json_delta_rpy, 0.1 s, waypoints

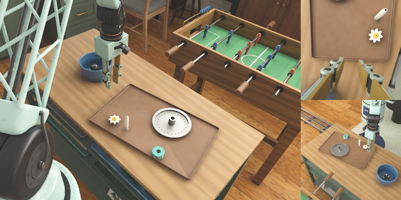R 593 352 150, 1 2 -100, -100 -7 -1, 39. Camera -12 -365 932, 57 45 -69, 68 -73 8

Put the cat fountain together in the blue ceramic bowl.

{"arm": {"position": {"x": -28.2, "y": -71.2, "z": -0.2}, "rotation": {"roll": -0.9, "pitch": 0.9, "yaw": -0.4}}}
